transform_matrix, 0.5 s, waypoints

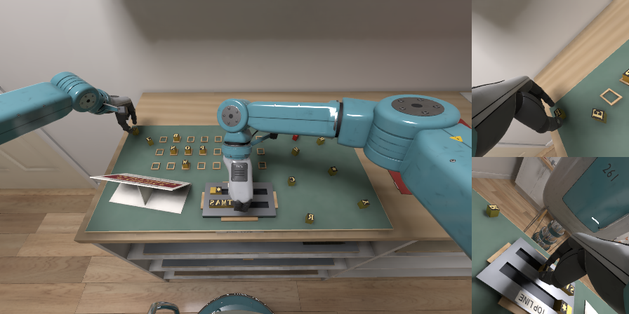R 370 -16 46, 1 0 -100, -100 2 -1, 6, tips 15 30 124, 16 58 126, 6 44 64. L 645 343 56, 0 0 -100, -100 -1 0, 16, tips 15 -25 124, 16 -68 126, 6 -44 74. Base. Head 0 52. Camera 142 0 519, 62 0 -78, 0 -100 0
right matrix: -0.023 -1.000 0.011 0.370 -1.000 0.023 0.003 -0.016 -0.003 -0.011 -1.000 0.046; gripper: 0.006; thumb: 0.015 0.030 0.124; index: 0.016 0.058 0.126; middle: 0.006 0.044 0.064
left matrix: 0.007 -1.000 -0.002 0.645 -1.000 -0.007 -0.003 0.343 0.003 0.003 -1.000 0.056; gripper: 0.016; thumb: 0.015 -0.025 0.124; index: 0.016 -0.068 0.126; middle: 0.006 -0.044 0.074
base: 0.000 0.000 0.000
head: -0.002 0.900

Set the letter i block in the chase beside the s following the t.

right matrix: -0.024 -1.000 0.010 0.371 -1.000 0.024 0.010 -0.016 -0.010 -0.010 -1.000 0.056; gripper: 0.014; thumb: 0.015 0.023 0.125; index: 0.016 0.067 0.126; middle: 0.006 0.044 0.065
left matrix: 0.007 -1.000 -0.002 0.645 -1.000 -0.007 -0.002 0.343 0.002 0.002 -1.000 0.040; gripper: 0.000; thumb: 0.015 -0.033 0.124; index: 0.017 -0.055 0.126; middle: 0.006 -0.043 0.073
head: -0.005 0.900
